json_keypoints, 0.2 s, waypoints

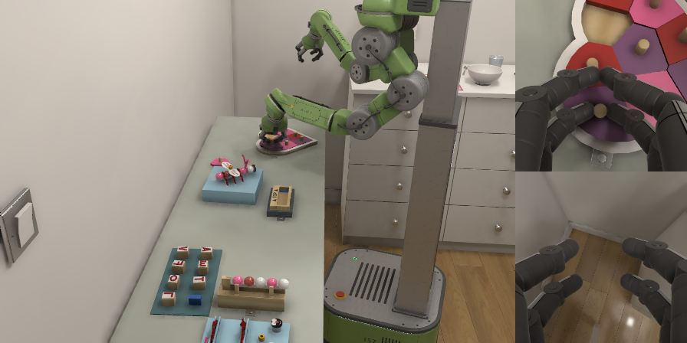R 507 -559 213, 37 -53 -77, -82 -57 0, 35, tips 18 -26 146, 18 26 146, -18 26 147, -18 -26 147. L 469 7 58, 29 -57 -77, -90 -44 -1, 0, tips 18 5 146, 18 -8 146, -18 -13 146, -18 13 146. Base. Camera -197 1839 899, 33 -83 -45, -93 -36 -1
{"right": {"points": [463.2, -495.7, 305.0, 530.2, -543.0, 213.0, 484.7, -574.7, 212.9], "thumb": [18.4, -25.9, 146.5], "index": [18.4, 25.6, 146.4], "middle": [-18.4, 25.6, 147.0], "ring": [-18.4, -26.1, 147.0]}, "left": {"points": [434.0, 75.5, 149.9, 459.5, 2.2, 57.9, 477.5, 11.0, 58.0], "thumb": [18.4, 5.1, 146.2], "index": [18.4, -8.0, 146.1], "middle": [-18.4, -13.1, 146.2], "ring": [-18.4, 12.5, 146.3]}, "base": [0.0, 0.0, 0.000]}

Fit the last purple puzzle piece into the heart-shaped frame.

{"right": {"points": [462.9, -495.7, 305.2, 529.8, -543.0, 213.3, 484.5, -574.6, 213.1], "thumb": [18.4, -26.0, 146.5], "index": [18.4, 25.5, 146.4], "middle": [-18.4, 25.7, 146.9]}, "left": {"points": [433.5, 75.5, 149.0, 458.2, 2.0, 57.0, 476.7, 10.8, 57.1], "thumb": [18.4, 2.8, 145.3], "index": [18.4, -5.0, 145.1], "middle": [-18.4, -8.9, 144.4], "ring": [-18.4, 8.5, 144.4]}, "base": [0.0, 0.1, 0.000]}
